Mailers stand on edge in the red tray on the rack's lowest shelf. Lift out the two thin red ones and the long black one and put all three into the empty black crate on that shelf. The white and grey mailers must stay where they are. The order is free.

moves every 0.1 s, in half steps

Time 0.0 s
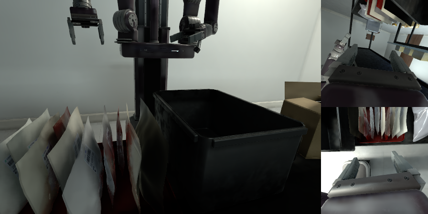C519 R430497424522590463409505459094e442390480 L521489441429529435568504427094e559405488

R500498500
R500502500 L499504502
R501514503e500516500 L501514503e500514500
R501528503e501532503 L502528501e499530504
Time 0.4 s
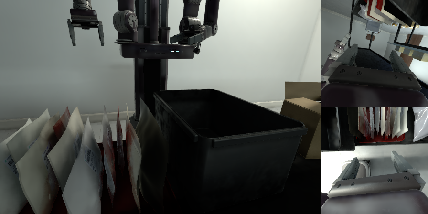C519 R430499424522590463409505458094e442391480 L521491441429529436568504427094e559406488

R500542500e500542500 L500540500e500542500
R500552500e494546493 L500550500e504550491
R500550500e496546494 L500550500e503550493
R499546502e498544499 L502546501e501548498
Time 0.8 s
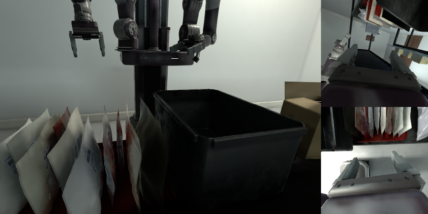C519 R430509424522590463409505458094e441401479 L521501441429529436568505427094e559416487

R501540503e501544503 L501542503e499544502
R502542501e502544501 L499542502e499544502
R500542500e502544501 L500542500e499544502
R500542500e500544500 L500542500e499544502
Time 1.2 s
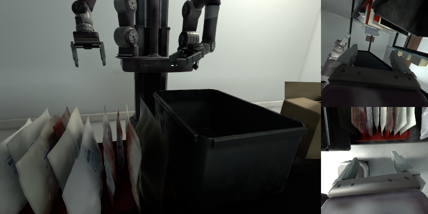C519 R430519424522590463409505459094e441410479 L521511441429529436568504427094e559426487

R499542502e502544501 L502542501e500542500
R501538503e503542503 L501538503e499540504
R500528500e507538509 L499528502e496532511
R500514500 L499514502e494518509
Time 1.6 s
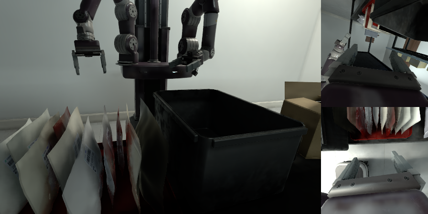C519 R430527424522590463409505459094e442419480 L521519441429529435568505427094e559434488

hold
hold
hold
hold
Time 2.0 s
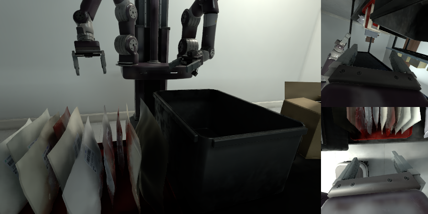C519 R430527424522590463409505459094e442420480 L521519441429529435568504427094e559435488

R499500497499492504500 L495502496506496496496
R498500493496480509493 L489508489515490489485
R496502488493464517500 L480514479527482481500
R496504483489452523494 L474518473536476474488
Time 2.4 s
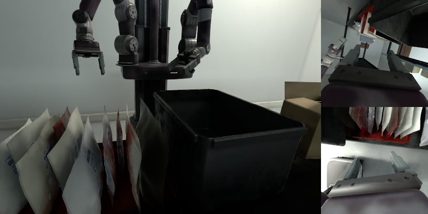C519 R429527422521591464419495442081e442421479 L518521438439544434575507435067e552430492

R493506480487446527500 L469518469542472469500
R494504478489444528495 L469516469543470468488
R494504478489444528500 L469514470546470466500
R494504478487444527494 L468514472543470468493
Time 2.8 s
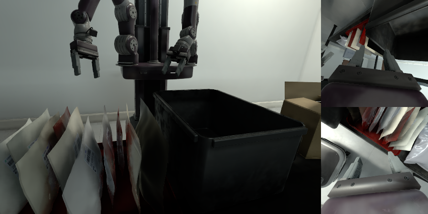C519 R428529418518592464447478418076e441422476 L512524431462572442588507452055e540423499

R494504478486444529500 L461514463534466473500
R494504478486444529495 L450514457525462480500
R494504478489442528500 L439514448513460490500
R494504478489442528495 L434512437498458495500
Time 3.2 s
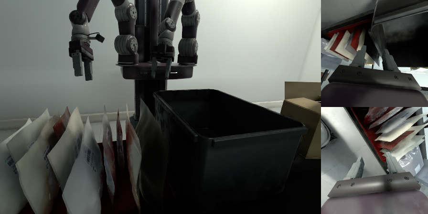C519 R426530412514591462498462408060e441425474 L499528420490586450598501483048e530430495

R494504478489444528500 L430514431491456496500
R494502478487444527494 L430512432488456497500
R496502477487444527500 L432512432487458499500
R496502477486444529495 L437512436489460500500
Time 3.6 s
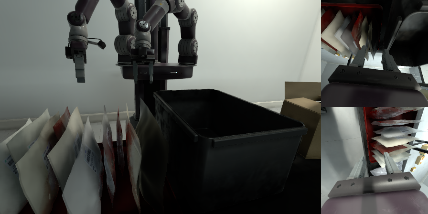C519 R425531407512591459543458420049e440427472 L483530406509583445599500515048e516444485

R494502478486442529500 L453510451492470499500
R494502478489442528494 L469506469494482500500
R495502479489444528500 L487502484496492500500
R495502479486444529495
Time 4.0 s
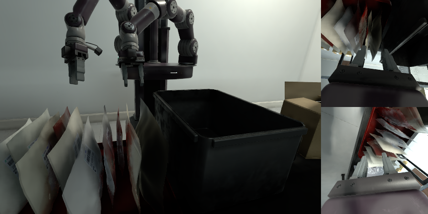C519 R423532402512589457579465450038e440431470 L477531400516581444596500528048e507452479

R495502479486444529500
R495502479489442528494
R496504477489442528500
R495504479486444529495
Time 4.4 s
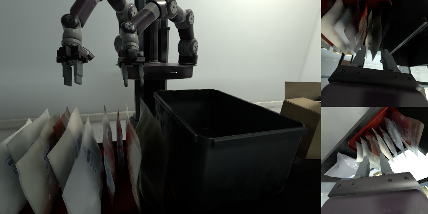C519 R422534397513588454598481491027e439435468 L477531400516581444596500527048e507452479

R497502480487446527500
R497500481490448526500
R497500486492458520500
R497500490492474514500
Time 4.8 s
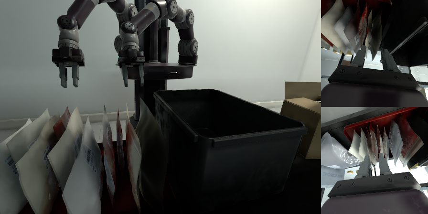C519 R421534393515587453597498526027e438439467 L477531400516581444596500527048e507452479

R500498496495488507500
R500498500499496502497
R501498503500500500497
hold
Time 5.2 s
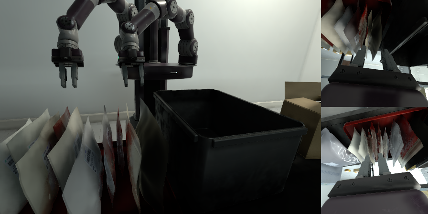C519 R421535393515587452596500529024e438439467 L477531400516581444596500527048e507452479

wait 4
R502496501 L502496501
hold
R501496503
L501498503
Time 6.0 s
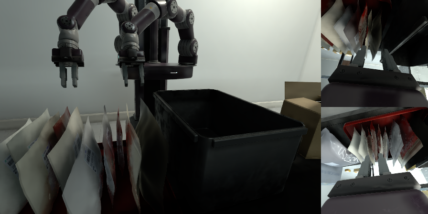C519 R421534393515587452596500529024e438439467 L477531400516581444596500527048e507452479

hold
L502498501
L507502488498500499500
L514506471
L524512445496498499500
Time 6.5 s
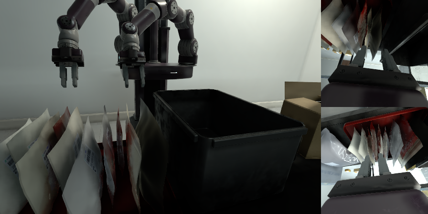C519 R421534393515587452596500529024e438439467 L479532397516581443596500527048e508453477

L532518425494498500500
L539524412492500499500
L541524409492500499500
L536530415
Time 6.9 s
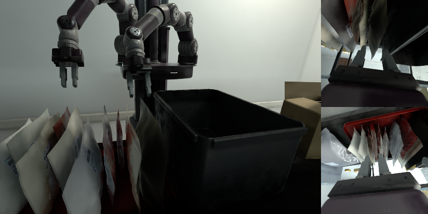C519 R421534393514587452596500529024e438439467 L486537379518578440596500528048e509463467

L530538424494500500500
L526548435
L520552445
L514546458
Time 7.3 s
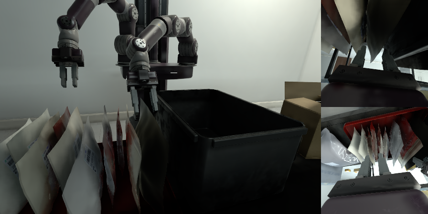C519 R421534393514587452596500529024e438439467 L492547365518577439596500529048e510476457

L510538470
L506528479
L504520484
L503510493
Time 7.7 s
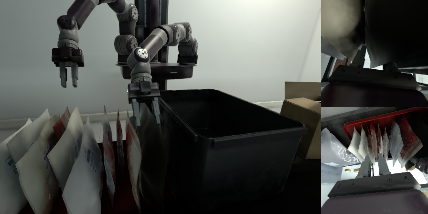C519 R421534393515587452596500529024e438439467 L493554359518577438596500528048e511485453

hold
hold
L501498503500500500492
hold
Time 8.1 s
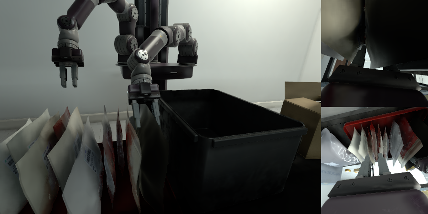C519 R421534393515587452596500529024e438439467 L493554359518576438596500528041e511486453

L501500503500500500492
hold
hold
L502500501500500500492
